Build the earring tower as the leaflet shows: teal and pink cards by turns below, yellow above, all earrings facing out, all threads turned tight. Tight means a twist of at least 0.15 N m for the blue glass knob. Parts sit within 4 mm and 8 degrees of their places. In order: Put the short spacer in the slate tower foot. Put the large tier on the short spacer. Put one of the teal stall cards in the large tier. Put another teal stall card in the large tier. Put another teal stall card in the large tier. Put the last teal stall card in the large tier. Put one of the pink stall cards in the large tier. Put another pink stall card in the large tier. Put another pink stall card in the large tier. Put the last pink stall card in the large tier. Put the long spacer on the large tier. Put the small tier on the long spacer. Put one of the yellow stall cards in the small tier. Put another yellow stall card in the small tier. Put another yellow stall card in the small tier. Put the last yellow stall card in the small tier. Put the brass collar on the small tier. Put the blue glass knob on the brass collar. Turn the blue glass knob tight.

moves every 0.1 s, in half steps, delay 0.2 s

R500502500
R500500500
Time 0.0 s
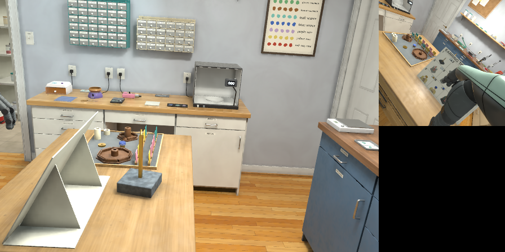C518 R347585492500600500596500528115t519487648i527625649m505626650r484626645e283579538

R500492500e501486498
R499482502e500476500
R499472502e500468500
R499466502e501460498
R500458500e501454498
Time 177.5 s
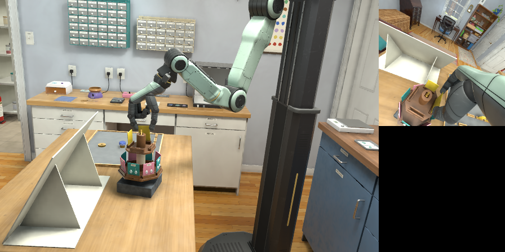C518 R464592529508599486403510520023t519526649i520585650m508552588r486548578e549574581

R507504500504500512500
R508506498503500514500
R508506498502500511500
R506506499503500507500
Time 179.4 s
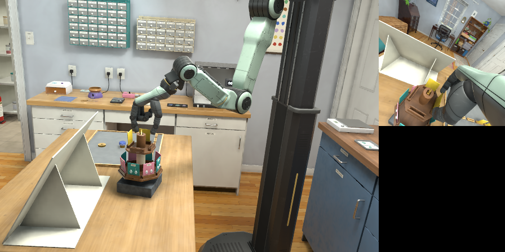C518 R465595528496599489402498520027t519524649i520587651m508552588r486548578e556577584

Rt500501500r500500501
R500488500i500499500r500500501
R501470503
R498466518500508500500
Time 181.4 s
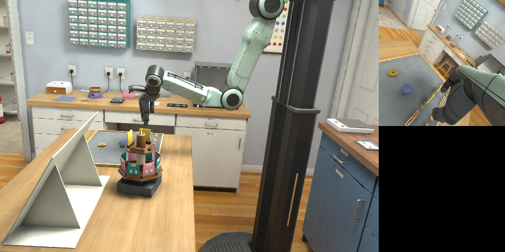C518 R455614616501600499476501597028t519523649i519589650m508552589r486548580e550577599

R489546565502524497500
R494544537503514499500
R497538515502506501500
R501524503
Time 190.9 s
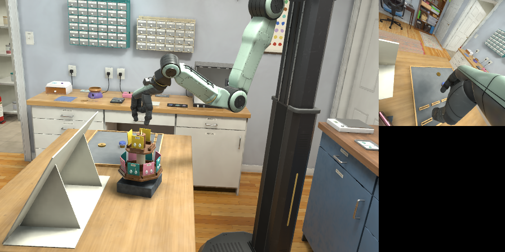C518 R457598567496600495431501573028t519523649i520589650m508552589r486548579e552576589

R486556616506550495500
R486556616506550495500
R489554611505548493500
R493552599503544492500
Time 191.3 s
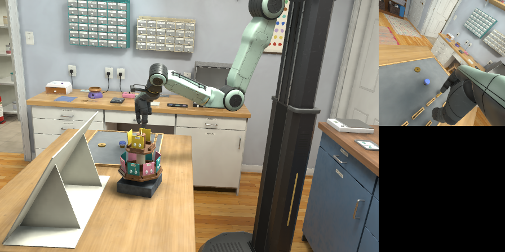C518 R454610593498600498462501592028t519523649i520589650m508552589r486548579e549576594

R496550577502536494500
R500546553502526497500
R501540527502514497500
R502532508
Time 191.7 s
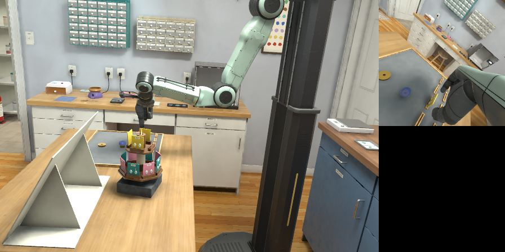C518 R452622614503600499494501600028t519523649i520589650m508552589r486548579e541574598

R500518500
hold
hold
hold
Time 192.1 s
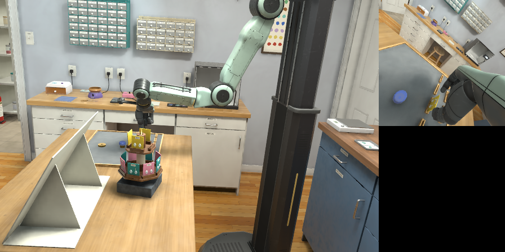C518 R453629618505600499500501600028t519523649i520589650m508552589r486548579e539573599

hold
R503508499501500506500
R506516499500500510500
R506522499500500507500
R503522499t500502500i499498500
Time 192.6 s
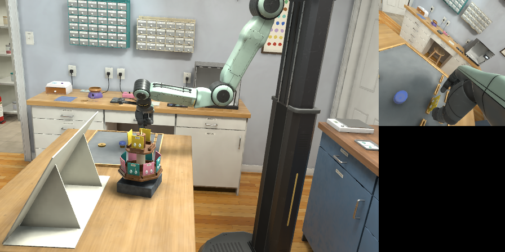C518 R452629618503600500500500600028t519523649i520589650m508552589r486548579e540574599

R500514500i500499500
Rt500503500i500498500m500500499r500500499
Rt500501500i500498500m500500501r500500501
R500500500t500501500m500500501r500500501
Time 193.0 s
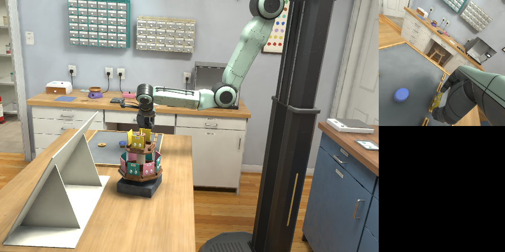C518 R453634618500600500500500600027t519524649i519588650m508552589r486548579e542574599

Rt500502500i500498500m500500499r500500499
Rt500501500m500501500r501500500
Rt500502500i500497500
R500496500m500500499r500500499
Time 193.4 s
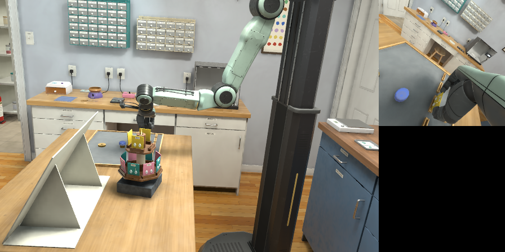C518 R453634618500600500500500600024t519526649i520587650m508552589r486548579e542574599

R500482500t500502499
R502466497502496501500t500503499i500497499m500500498r500500498
R509458480502482501500
R518460459502464501500m500500499
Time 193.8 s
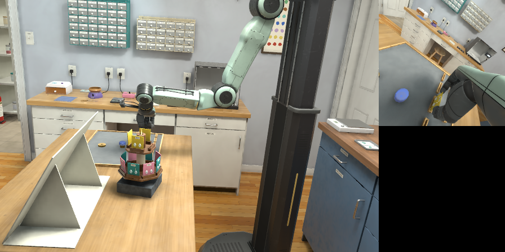C518 R453632618500600500500500600023t519527649i520585650m508552588r487548578e542574599

R527460439501446503500r500501499
R538460424501432503500
R544458411501420506500
R547456404501414506500
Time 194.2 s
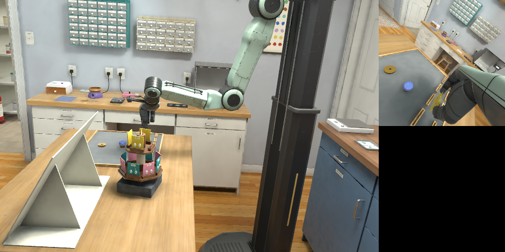C518 R456623610498600501474499597023t519527648i520585650m508552587r487549577e553578598

R548456402499412504500
R545456400498410503500
R541454397495410504500
R538452398495412504500
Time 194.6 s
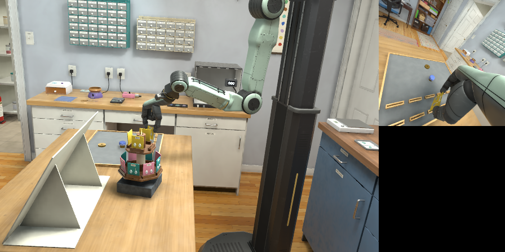C518 R466613589494600500422495562023t519527648i520585650m508552586r487549576e573581602

R535454400496412502500
R530454399496412502500
R522452397496412502500
R515454394496412502500
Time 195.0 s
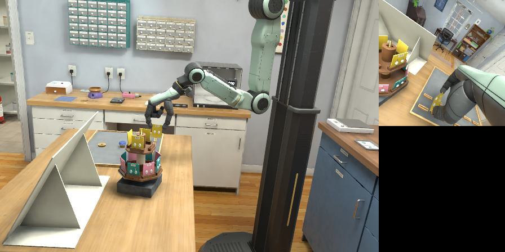C518 R474603569493600496400494507023t519527648i520585650m508552586r487549576e581581605

R506454392496412502500
R500456393496414502500
R490464401496420502500
R483474411497428505500
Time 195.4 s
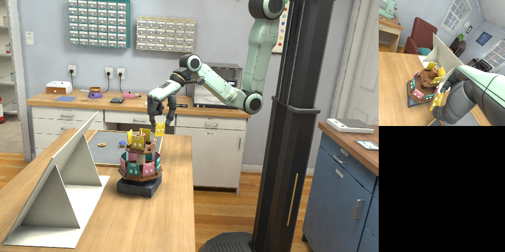C518 R479592543496600491423491437023t519527648i520585650m508552586r487549576e569581600

R479486428497442505500
R478498444498456503500
R483510464496472502500
R490520483497488501500
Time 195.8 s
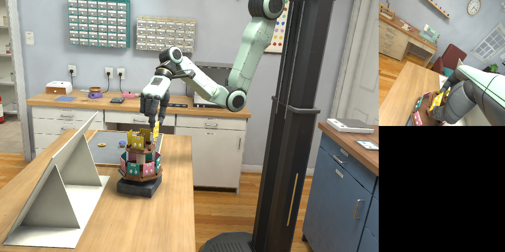C518 R476586523497599489467489406023t519527648i520585650m508552586r487549576e550576590

R496518495497496501500
hold
R500502500500500500500
hold
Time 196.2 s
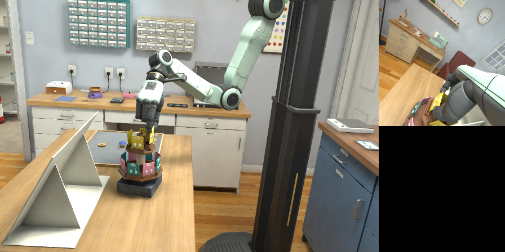C518 R473590518498599488480488403023t519527648i520585650m508552586r487549576e545574588

hold
hold
hold
R502504501498502499500
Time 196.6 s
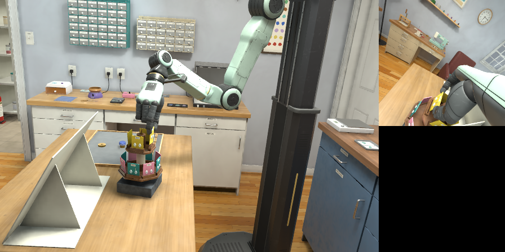C518 R473590518498599488480488403023t519527648i520585650m508552586r487549576e545574588

R502508501
R502510501
R502510501499500502500
R502508501
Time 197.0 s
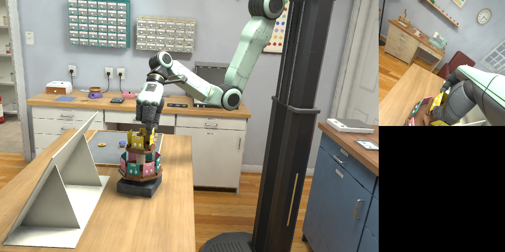C518 R473591518498599487479487403023t519527648i520585650m508552586r487549576e546575588

R501504503500500500500
R501502503503500499500
R499500502504500498500
R499500497508500498500
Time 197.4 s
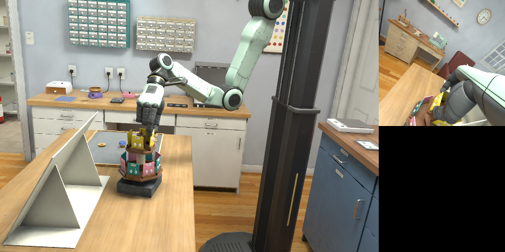C518 R473593518498599487479487403023t519527648i520585650m508552586r487549576e547575589

R500502493511500498500
R500504490514500497500
R498504492514500497500
R498506496
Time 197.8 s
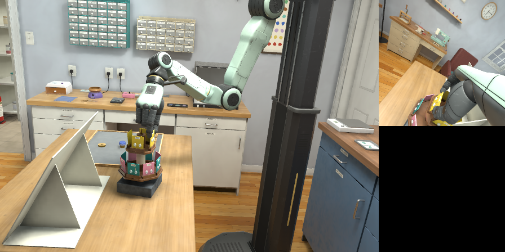C518 R473593518500600494479494402023t519527648i520585650m508552586r487549576e545574587

R500506500
R502506501
R500504500
hold
